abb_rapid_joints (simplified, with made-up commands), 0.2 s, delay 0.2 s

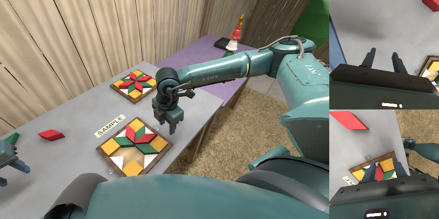R joints 83 50 -99 119 -101 80 -33, 380 -184 94, -1 0 -100, -98 -22 1, 47. L joints 66 63 -77 109 -103 85 58, 421 300 97, 1 0 -100, 23 -97 0, 47. Torso joints 436. Base. Head -26 48. Camera 100 -36 542, 60 -30 -74, -44 -90 0
T_ROB_R: MoveAbsJ [82.7,49.8,-99.1,118.6,-100.9,80.0,-32.5], v10, fine, tool0;
T_ROB_R: g_MoveTo 46.9;
T_ROB_L: MoveAbsJ [66.3,63.5,-76.9,109.2,-102.9,85.4,58.1], v10, fine, tool0;
T_ROB_L: g_MoveTo 47.0;
Set_torso [436.3];
Set_base [0.0,0.0,0.0];
Set_head [-26.3,48.0];

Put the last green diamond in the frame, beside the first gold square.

T_ROB_R: MoveAbsJ [82.7,49.9,-99.1,118.6,-100.9,79.9,-32.7], v30, fine, tool0;
T_ROB_L: MoveAbsJ [66.3,63.4,-77.0,109.2,-103.0,85.5,58.3], v30, fine, tool0;
Set_base [0.0,-6.1,-2.1];
